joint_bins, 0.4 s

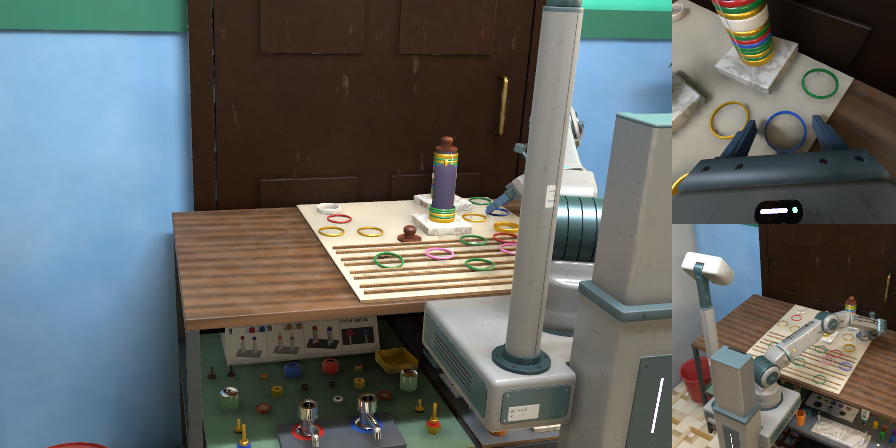R joints 20 69 -20 50 71 63 78, 791 -226 36, 54 46 -70, 66 -76 1, 80. Torso joints 444. Base. Camera -997 682 599, 92 -23 -31, -23 -97 3

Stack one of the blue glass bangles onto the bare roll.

129 131 129 127 129 126 126 186 128 128 128 128
